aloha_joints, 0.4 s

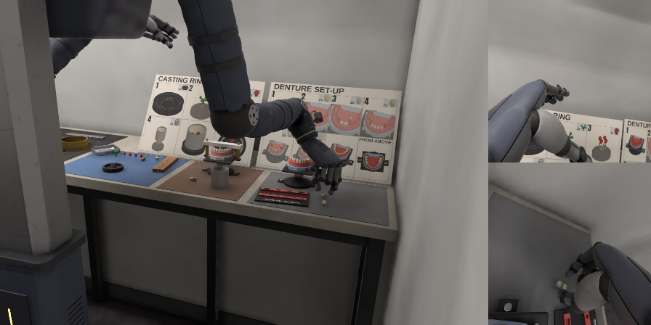R joints 8 11 13 76 -28 -94 100, 401 -472 29, -1 0 -100, -43 -90 0, 10, tips 15 29 124, 15 65 125, 6 43 74, -10 40 66, -22 39 59. L joints 16 13 -21 122 16 -56 60, 561 36 395, 39 -74 -55, -92 -26 -29, 96, tips 15 12 123, 21 -106 124, 4 -106 125, -13 -107 122, -28 -104 102. Torso joints 929. Base. Camera -594 -497 410, 92 23 -31, 25 -97 3
[0.287, 0.221, -0.370, 2.124, 0.272, -0.983, 1.050, 1.00, 0.015, 0.012, 0.123, 0.021, -0.106, 0.124, 0.004, -0.106, 0.125, -0.013, -0.107, 0.122, -0.028, -0.104, 0.102, 0.144, 0.184, 0.221, 1.334, -0.492, -1.646, 1.754, 0.10, 0.015, 0.029, 0.124, 0.015, 0.065, 0.125, 0.006, 0.043, 0.074, -0.010, 0.040, 0.066, -0.022, 0.039, 0.059, 0.929, 0.000, 0.000, 0.000]

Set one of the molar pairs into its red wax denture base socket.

[0.288, 0.221, -0.369, 2.125, 0.273, -0.984, 1.050, 1.00, 0.015, 0.012, 0.123, 0.021, -0.106, 0.124, 0.004, -0.106, 0.125, -0.013, -0.107, 0.122, -0.028, -0.104, 0.102, 0.147, 0.222, 0.161, 1.282, -0.437, -1.636, 1.822, 0.10, 0.015, 0.029, 0.124, 0.015, 0.065, 0.126, 0.006, 0.043, 0.073, -0.010, 0.040, 0.066, -0.021, 0.039, 0.059, 0.928, 0.000, 0.000, 0.000]
